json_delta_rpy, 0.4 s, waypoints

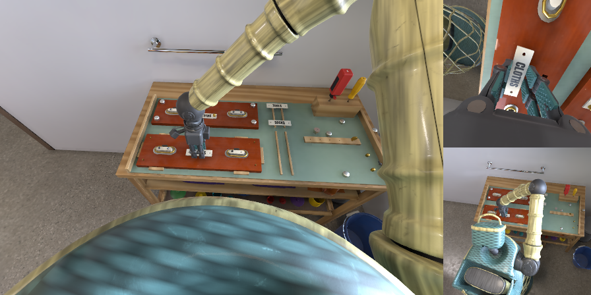R 512 199 67, -1 0 -100, 99 17 -1, 29. Base. Camera 120 16 700, 55 13 -82, 22 -97 0

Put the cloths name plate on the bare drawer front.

{"arm": {"position": {"x": 0.2, "y": -0.1, "z": -2.8}, "rotation": {"roll": 0.0, "pitch": 0.0, "yaw": 0.1}, "grip": 0.00}}
